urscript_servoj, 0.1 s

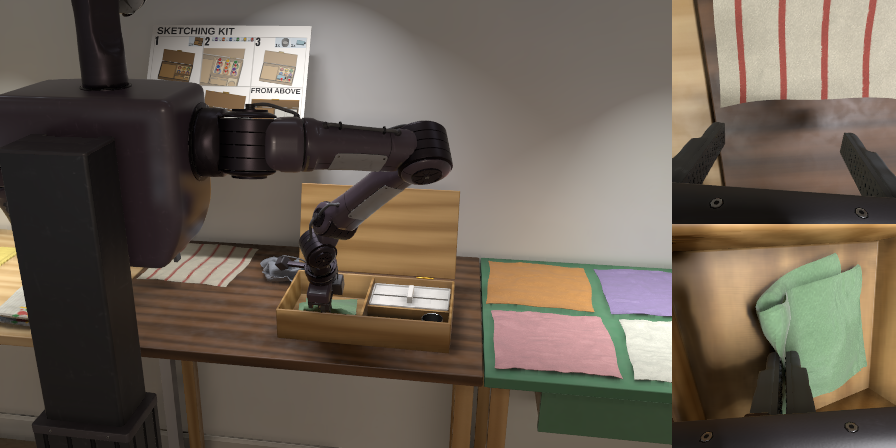R joints 77 67 -124 114 -26 -36 31, 421 -281 40, 41 0 -91, 91 -2 41, 3. L joints 17 0 -13 86 31 -93 -28, 560 179 92, 18 0 -98, -17 -98 -3, 98. Torso joints 819. Base. Camera -1003 -557 814, 92 16 -36, 17 -99 -1
servoj([1.3520, 1.1682, -2.1687, 1.9909, -0.4469, -0.6259, 0.5334]) # right
rq_move(248) # right
servoj([0.2944, 0.0064, -0.2353, 1.5094, 0.5452, -1.6286, -0.4879]) # left
rq_move(27) # left
set_torso([0.819])
set_base([0.000, 0.000, 0.0000])

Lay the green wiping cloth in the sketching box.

servoj([1.2940, 1.1941, -2.1495, 2.0048, -0.3858, -0.6492, 0.4788]) # right
rq_move(254) # right
set_base([0.000, 0.000, 0.0001])
